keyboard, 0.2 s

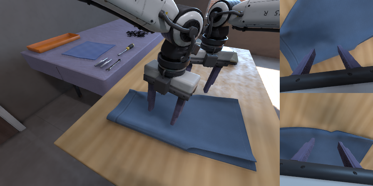R 226 316 380, 1 100 0, 98 0 -18, 78. L 73 315 247, -1 100 0, 77 0 -64, 75. Base. Head 11 42. Camera 388, 0 67 74, 100 0 0

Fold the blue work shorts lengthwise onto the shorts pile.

R> a15 f4 s1 e5 L> d11 f4 s16 q6 z3
